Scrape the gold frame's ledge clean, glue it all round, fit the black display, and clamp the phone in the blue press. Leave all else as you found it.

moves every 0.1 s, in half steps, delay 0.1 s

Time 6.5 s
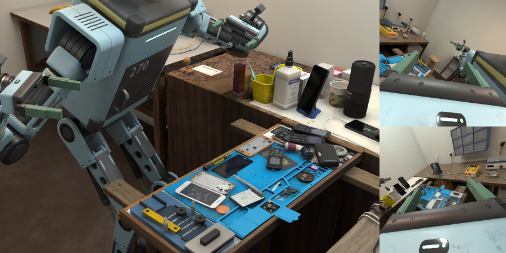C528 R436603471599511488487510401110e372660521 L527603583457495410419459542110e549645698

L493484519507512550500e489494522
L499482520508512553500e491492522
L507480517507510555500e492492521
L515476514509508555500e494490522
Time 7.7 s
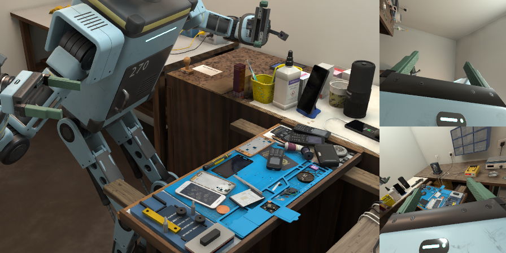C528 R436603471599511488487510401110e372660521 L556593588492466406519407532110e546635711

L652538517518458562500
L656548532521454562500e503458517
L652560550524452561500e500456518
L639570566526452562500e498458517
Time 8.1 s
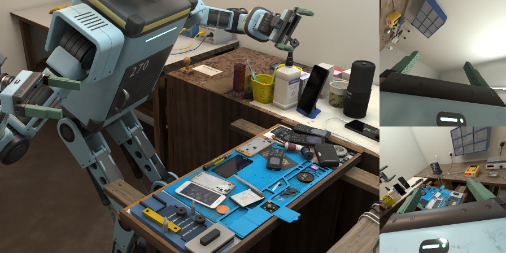C528 R436603471599511488487510401110e372660521 L588602592534486407550419530110e547627715

L625576581526450562500
L607578595526452562500
L585578604523454562500
L562576610521456562500
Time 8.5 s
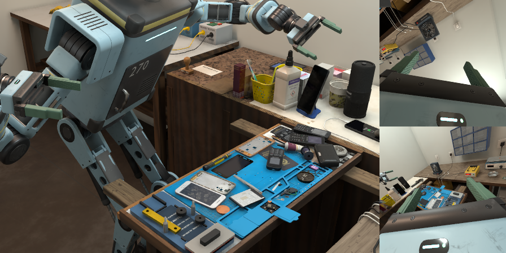C528 R436603471599511488487510401110e372660521 L614618610562525425571441539110e546618719

L540572613522460560500e489466519
L519564612518464558500e486466520
L498552608516466559500e488468516
L483546603514468558500
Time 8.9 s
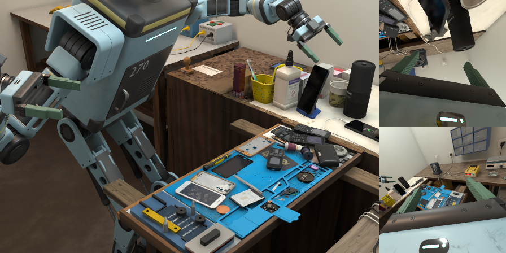C528 R436603471599511488487510401110e372660521 L621633634560562450578468554110e544611723

L469536596510472556500
L459528589509476554500
L452518579506480552500
L447508572503484548500
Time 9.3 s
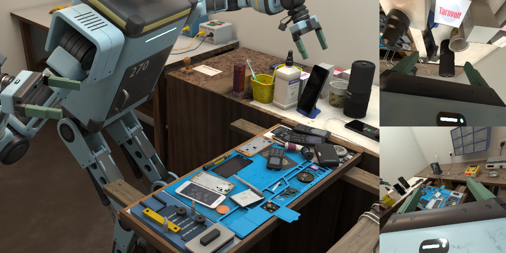C528 R436603471599511488487510401110e372660521 L614640655538586466573494568110e540606727

L442500563502486546500
L442494554500490545500
L445490549498492541500
L448486543498494537500
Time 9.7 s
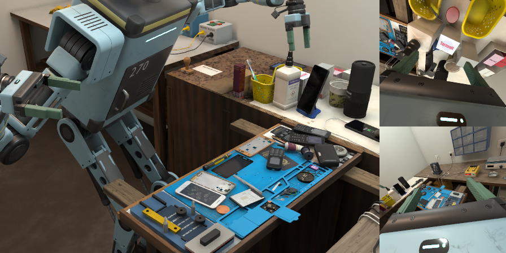C528 R435603471599511488487510401110e372660521 L602640668510594469564518574110e536602730

L450482538498496532500
L454480531495496529500
L458480526494498526500
L464482523496500522500e492498507
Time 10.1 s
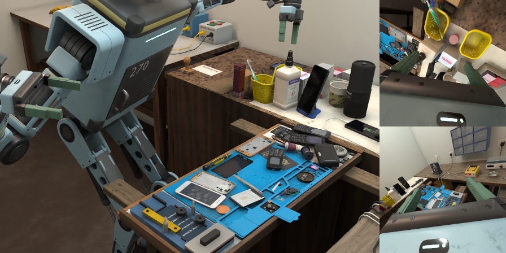C528 R436603471599511488487510401110e372660521 L592636676490593466556534576110e533600732

Re501502498 L470484521496500518500e493504505
L474484516497500516500
L481486511497500512500
L488494507498500508500
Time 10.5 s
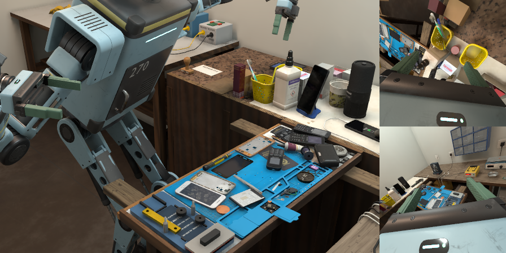C528 R435603471599511488487510401110e372660521 L586632680477590463551543575110e531599733

L493496505
L496498503499500502500
hold
hold
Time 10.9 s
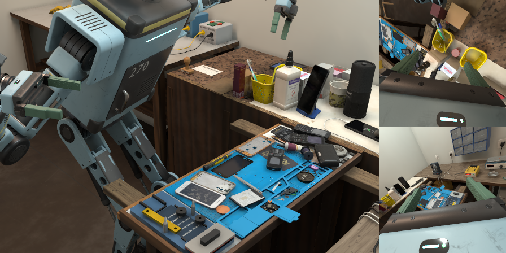C528 R436603471599511488487510401110e372660521 L584631681475589462549546574110e530599734

hold
hold
R504502500
R509502500503498499500
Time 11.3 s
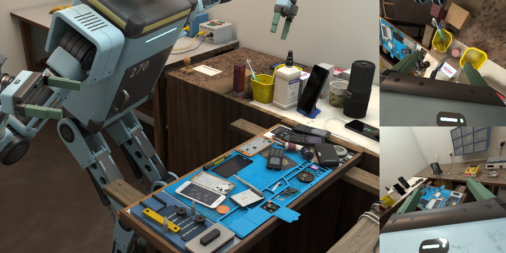C528 R436603471599511488487510401110e372660521 L584631681475589462549546574110e530599734

R515502501504496500500
R521504499504494500500e512500490
R525506499506494501500e518504486
R529508501508494502500e519504485
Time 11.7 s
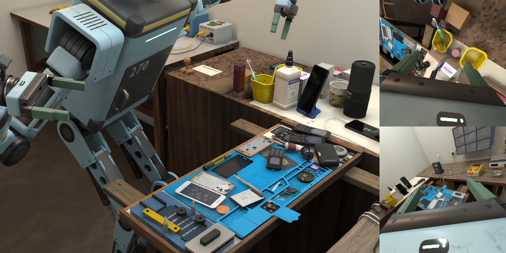C528 R439604470599511492490513401110e373660520 L584631681475589462549546574110e530599734

R534508503509492500500e518504482
R538506503509490500500e519504478
R543506503508490502500e523502476
R548508506510488503500e526502475
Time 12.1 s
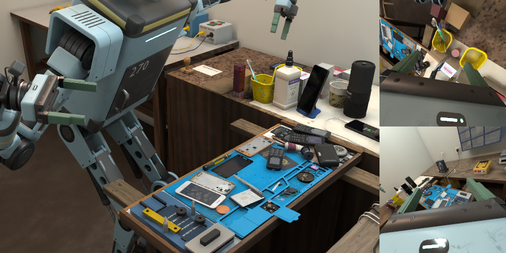C528 R447606471599512499497519402110e377661516 L584631681475589462549546574110e530599734

R554508508512488503500e527502473
R557508510512488503500e529500472
R559506516511486505500e530498470
R561508516512486508500e533496469
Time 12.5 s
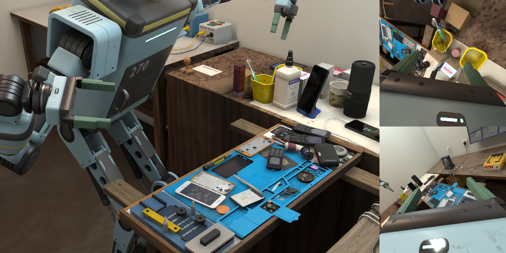C528 R459607473599514509505527404110e383661510 L584631681475589462549545574110e530599734

R564508520512486508500e536496467
R566506524511486510500e536494467
R567508526510486512500e537490465
R566508530509484513500e537488465
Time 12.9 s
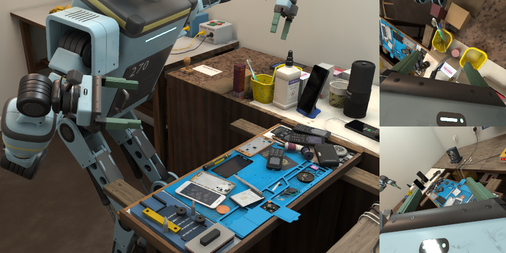C528 R473609477596520521513536408110e390660503 L584631681475589462549545574110e530599734

R566510533509486513500e536486467
R565510536508486515500e536484467
R562512537507488517500e539480466
R561514539506488521500e536478467
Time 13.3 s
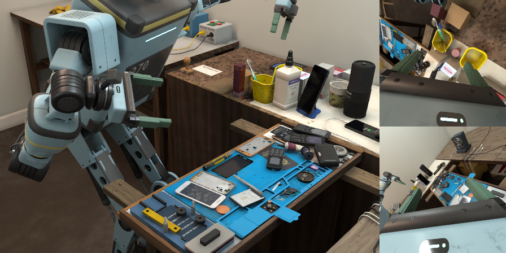C528 R488611484590528533519544412110e398657495 L584631681475589462549545574110e530599734

R558516540503490521500e536474467
R552518539503492521500e533472469
R548522539502494523500e532472471
R545524535499496524500e532468471
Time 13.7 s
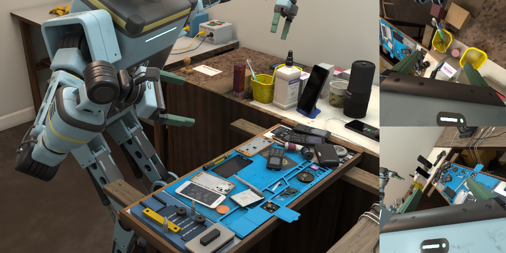C528 R500615493582541540517550415110e406651488 L584631681475589462549545574110e530599734

R541528534499496524500
R536530531497498525500
R532534527496502527500e521462475
R526536524494504526500e519460476
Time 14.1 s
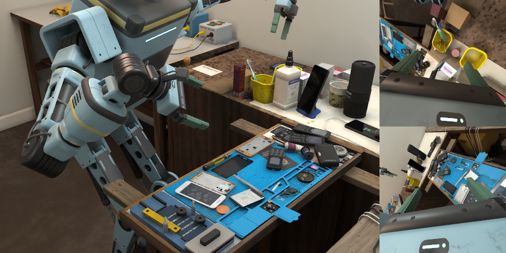C528 R509621500572556541509551415110e413644482 L584631681475589462549545574110e530599734

R520538519494506526500e515462478
R514540512494506526500e514462480
R511542505492508525500e511460483
R507542499490512524500e508460484
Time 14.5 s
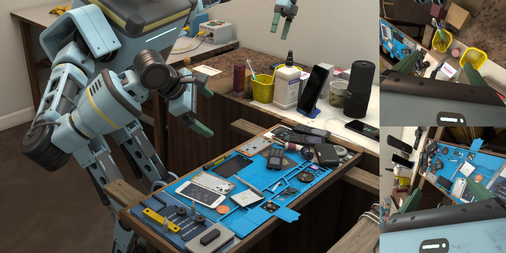C528 R513630503561571536496548412110e416636477 L584631681475589462549545574110e530599734

R503542495490514524500e505460485
R498544490491514522500e502464487
R494542486489514522500e501464489
R489540481489516522500e498464490
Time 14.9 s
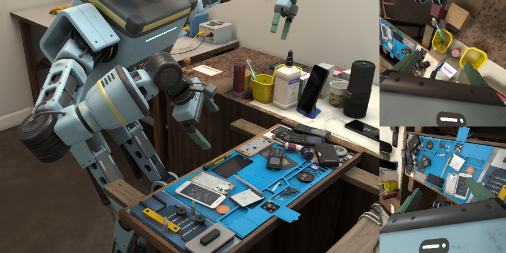C528 R514639502551583525479540411110e418627474 L584631681475589462549545574110e530599734

R487540476490518520500e497466492
R485538472491518518500e495470493
R483536472491518518500e495470493
R479534470489518517500e494472495
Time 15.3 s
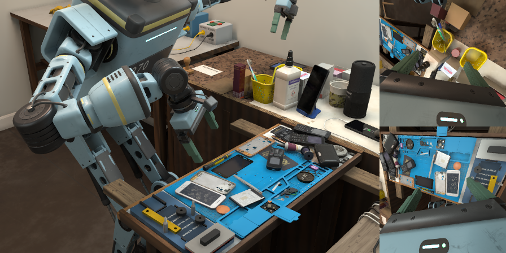C528 R511647497540591513462529412110e417620472 L584632681475589462549546574110e530599734

R477532469490518515500e493472496
R475530470491518513500e490476497
R475528470491518513500e490480497
R475526470492518512500e489482499
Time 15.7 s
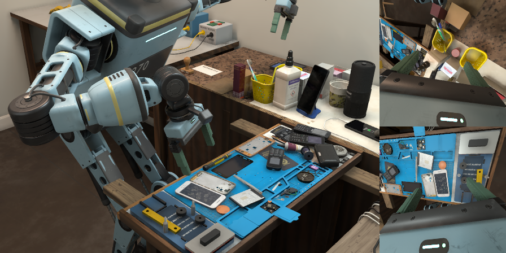C528 R506654490531595501448518417110e415614471 L584632681475589462549546574110e530599734

R475524470493518510500e491480500
R476522472493516510500e489484499
R477520475493514510500e494488499
R478516476494512508500e491488500
